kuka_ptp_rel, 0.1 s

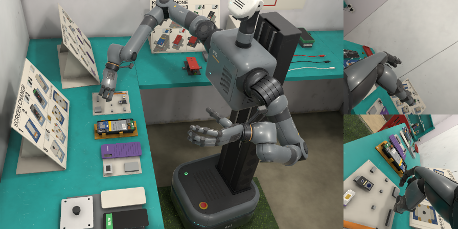R joints 51 88 -67 117 94 -27 -42, 575 -256 61, 36 -7 -93, 32 95 5, 16, tips 17 22 108, 26 64 109, 6 44 75, -13 40 67. L joints -28 26 49 139 -82 44 -123, 392 318 380, 60 -79 10, -80 -60 -1, 96, tips 17 13 122, 29 -106 124, 6 -107 125, -18 -107 121. Torso joints 593. Base. Camera 855 1019 1164, -33 -66 -68, -92 39 7

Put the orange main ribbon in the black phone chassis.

R: PTP_REL {A1 0.01, A2 -0.74, A3 1.10, A4 -3.18, A5 5.18, A6 -3.80, A7 -3.71}
R: GRIP(6.5)
R: SET_thumb({thumb_x 0.1, thumb_y 1.2, thumb_z -0.2})
